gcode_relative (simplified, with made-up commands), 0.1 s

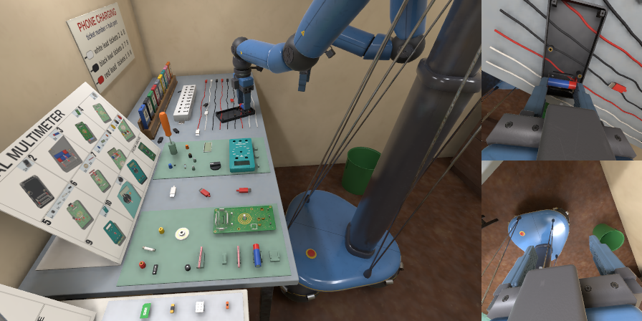R 266 -250 98, 0 0 -100, 0 -100 0, 94. L 491 -112 40, 0 -1 -100, 73 -68 0, 48. Base. Camera 153 751 509, 30 -70 -65, -93 -36 -4

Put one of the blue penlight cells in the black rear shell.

T2 G91 G1 X0.0 Y-0.6 Z-4.3 A0.0 B0.0 C0.0 S44.0
